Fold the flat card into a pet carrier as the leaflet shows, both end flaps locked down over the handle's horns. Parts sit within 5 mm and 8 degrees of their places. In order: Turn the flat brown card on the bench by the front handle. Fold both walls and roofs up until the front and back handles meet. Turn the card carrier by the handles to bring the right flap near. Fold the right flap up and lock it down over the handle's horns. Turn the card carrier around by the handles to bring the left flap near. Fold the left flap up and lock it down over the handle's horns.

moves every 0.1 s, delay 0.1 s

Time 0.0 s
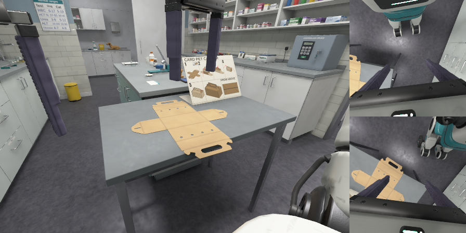C526 R511521340500600500431500427128e569484304 L447531281500600500431500428128e427484211 E453527

hold
B502500497
B507500487
B513500475
B519499463
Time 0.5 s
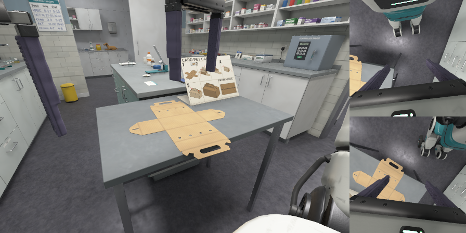C526 R511521340500600500431500427128e569484304 L447531281500600500431500428128e428484210 E453527

R501500501 L500500501 B525499452
B530499442
B534498435
B537497430
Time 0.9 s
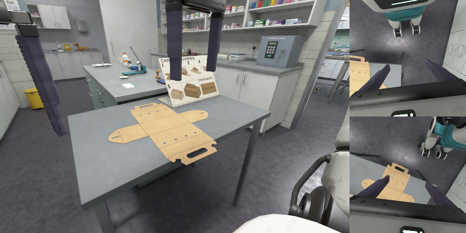C526 R511521340500600500431500427128e569484304 L447531281500600500431500427128e429484208 E453527

R501501500 L501501501 B539497426
B539497425
B539498425
B537498428
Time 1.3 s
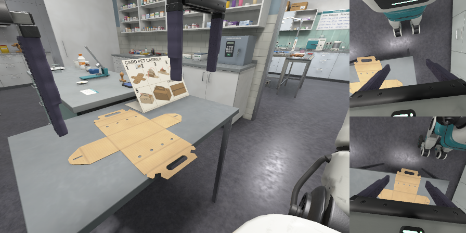C526 R512521340500600500431500427128e569484304 L447531281500600500431500427128e429484207 E453527

B535498433
B531498440
B527498449
B521499459
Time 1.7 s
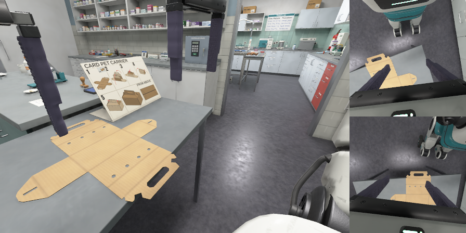C526 R512521340500600500431500427128e569484304 L447532281500600500431500428128e429484208 E453527

R499499500 B515500470
L500499499 B509500483
R499500499 L499499498
hold
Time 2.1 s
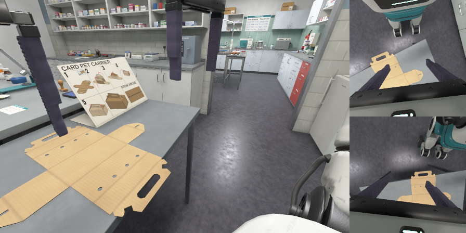C526 R511521340500600500431500427128e570484303 L447531280500600500431500427128e427484211 E453527

hold
hold
hold
E504502
E523510
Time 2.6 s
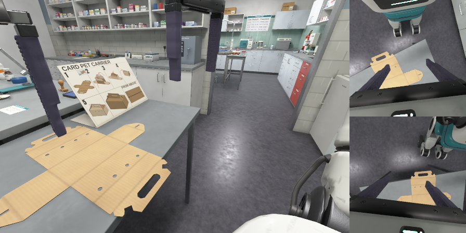C526 R511521340500600500431500427128e569484304 L447531280500600500431500428128e427484211 E453527

E554522
E587536
E611546
E619549
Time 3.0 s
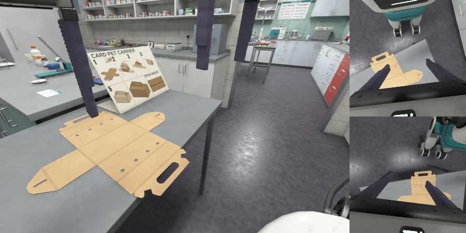C531 R532519336500600500419500441128e583482289 L458529289500600500419500442128e426482225 E464531

E609544
E581533
hold
hold
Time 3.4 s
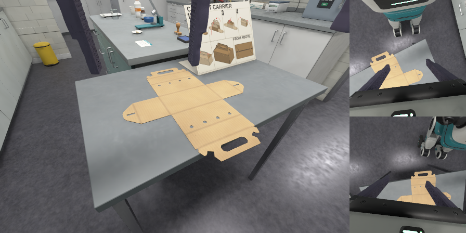C542 R579515309500600500401500485128e603477244 L492525302500600500401500485128e433478259 E491542

hold
hold
hold
hold
hold
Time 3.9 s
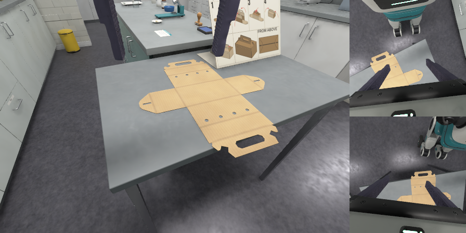C544 R585514303500600500400500492128e604477237 L497524302500600500400500492128e436477264 E495544

hold
R501500500500501500500
R502500499501504501500
R504500499502507503500
R507500499503509504500
R509501499504512505500
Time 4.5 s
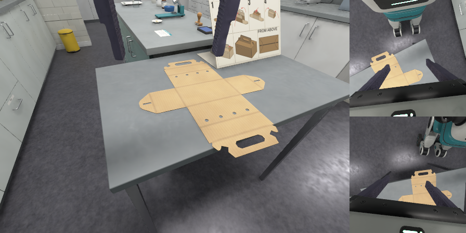C544 R586514303498600501400498498128e605477236 L497524302500600500400500492128e436477264 E495544

R509502498504515506500
R510502498504517508500
R511503498505519510500
R511504498505521512500
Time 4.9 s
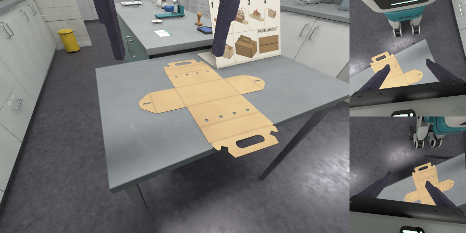C544 R590515302490599509403488519128e610481230 L497524302500600500400500492128e436477264 E495544

R510504499504523513500
R508505501503524515500
R505507502502525518500
R503508503501525520500
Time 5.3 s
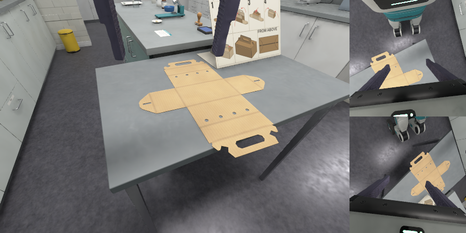C544 R594516302475594522419468549128e618490222 L497524302500600500400500492128e436477264 E495544

R500507505499525522500e520532489
R495507506497524524500e520535493
R492508507495522525500e518536496
R489508508493521525500e516537501
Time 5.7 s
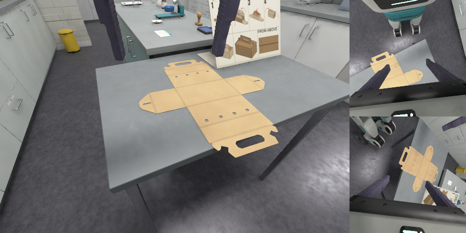C544 R594520304456583535458447574128e627504217 L497524302500600500400500492128e436477264 E495544

R486509509491518524500e514537505
R484510508489515521500e511533508
R483512507488513518500e509531511
R483515506487510515500e507529515
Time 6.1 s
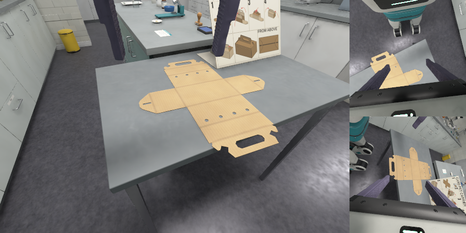C544 R588524308439568540500449586128e633519218 L497524302500600500400500492128e436477264 E495544

R482518506486508512500e505525518
R482520506486506508500e504523520
R482520505487505504500e503519522
R482521504487504501500e502514523
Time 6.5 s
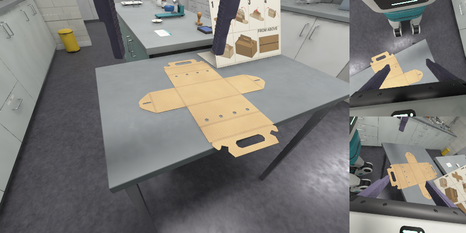C544 R580531311431564535520470593128e636531225 L497524302500600500400500492128e436477264 E495544

R482521503488504498500e500509523
R482519503489504496500
R482517503490503495500
R484516503490503494500e496500523 Le499500500
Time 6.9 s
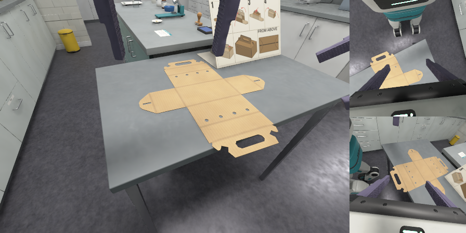C544 R572540312435570527526487596128e636536235 L497524302500600500400500492128e436477264 E495544

R486514503492504492500e495495520
R486512503493506491500e494492520
R488510503494506490500e494490518
R492508502495505490500e494488517
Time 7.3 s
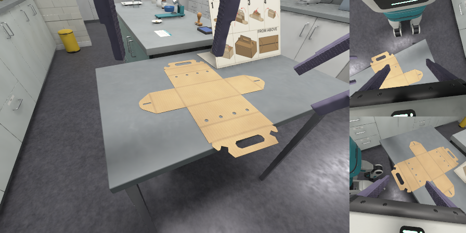C543 R566546314444580522531496595128e634535245 L497524302500600500400500492128e436477264 E495544

R494506502497506491500e494488514
R496506503498506491500e495488511
R498504503498506491500e495486509
R500503502499506492500e494485508
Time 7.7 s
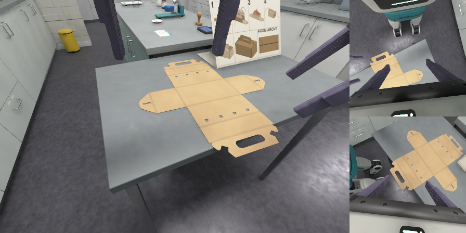C544 R563550315458588521539497592128e631529251 L497524302500600500400500492128e436477264 E495544

R501502502500506492500
R501501502500505493500e496489505
R502500502500505494500
R502499502501504495500
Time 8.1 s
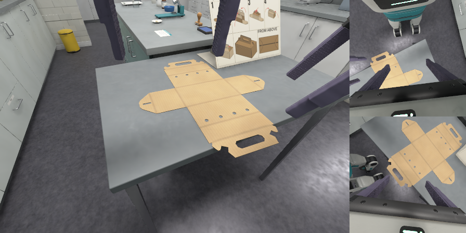C544 R563551316471593523547493588128e629524254 L497524302500600500400500492128e436477264 E495544

R502500502501503496500e498493501
R502500501500502497500
hold
R500500500500501500500
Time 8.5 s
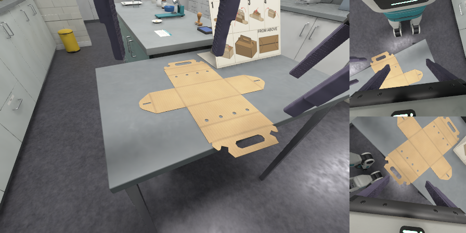C544 R564550317479594525550489586128e628521255 L497524302500600500400500492128e436477264 E495544

hold
hold
R500500500496518504460 L497518513503497500460
R500500500492537509460 L494536527506495499460
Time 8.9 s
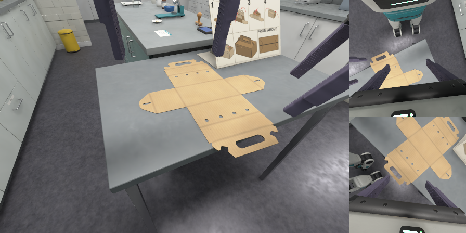C544 R564550317479594525551489585128e628521255 L497524302500600500400500492128e436477264 E495544

R500500501490543511460 L493544531508495498460e483508508
R500500500490543512500 L495544528509496497460e483507506
R500500499490544512460 L499545525509497495460e483508506
R500500500490544511460 L501547523509498493460e482510507
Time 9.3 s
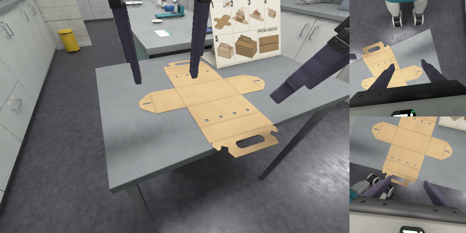C544 R564550317479595525591509541105e628520255 L495542314502599511401504485088e430481267 E495544

R500500500490543511460 L506548518510500491460e481511506
R500500500491543511460e500496497 L511547513511502489460e480511506
R500500500490544511476 L516542505510503486467e480510504
R498502499490542511500 L520535497508504484500e482509502
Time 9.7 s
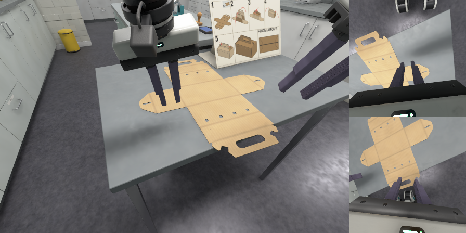C544 R564550317479595525593527475036e628519254 L497563322515596525403519487013e422485271 E495544

R492511497490531506500 L522528488506505483500
R487521494490520500500 L522521484505505484500
R484526492491514497500 L514511489503504490500
R485526490491513497500 L505503496
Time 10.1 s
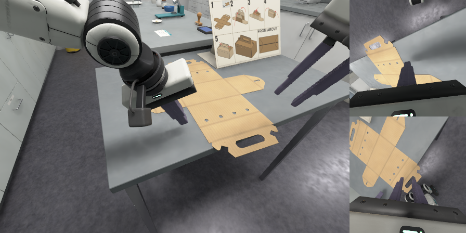C543 R561555315482596520567527431030e627517257 L506576318539586533410542496000e415488271 E495544

R487525488491514497500 L501500499
R489525488492514496500 L500500500
R491525487492514496500e490493512
R492524487493514496500
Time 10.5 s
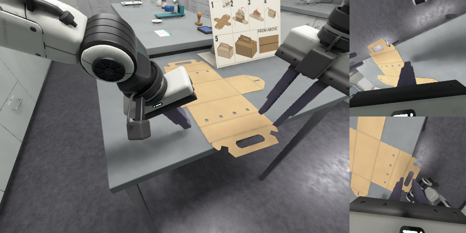C544 R555566310491599510552514416030e623515263 L508577317542585533411545498000e415489271 E495544

R494523485493514495500
R496521486494513495500
R498513491496508497500
R499504497499502499500
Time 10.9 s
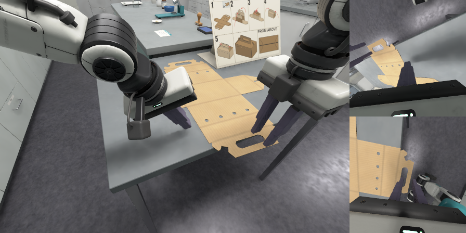C544 R552577304499600501533501406030e619513268 L508577317542585532411545498000e415489271 E495544

hold
hold
hold
hold
R500511501
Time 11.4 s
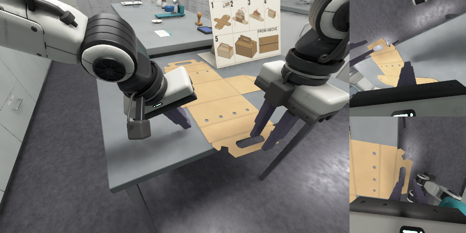C544 R552578304500600500532500405030e618513269 L508577317542585532411545498000e415489272 E495544

R500522501
R500520500
R500513500
R500509500
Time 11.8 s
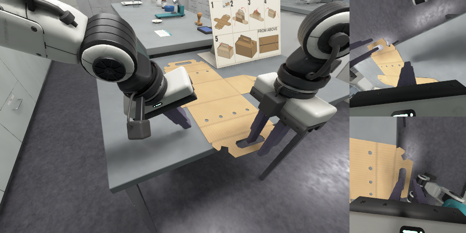C544 R552585304500600500532500405030e618515270 L508577317542585532411545498000e415489271 E495544

R500508500
R500505500
R500502500
hold
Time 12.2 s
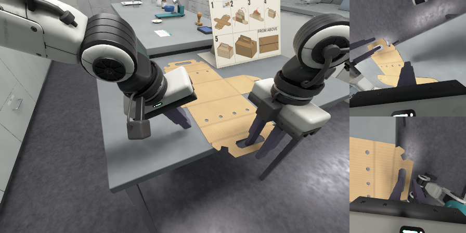C544 R552588304500600500532500405030e619516270 L508577317542585533411545498000e415489272 E495544

R500500500500500500470
hold
hold
hold
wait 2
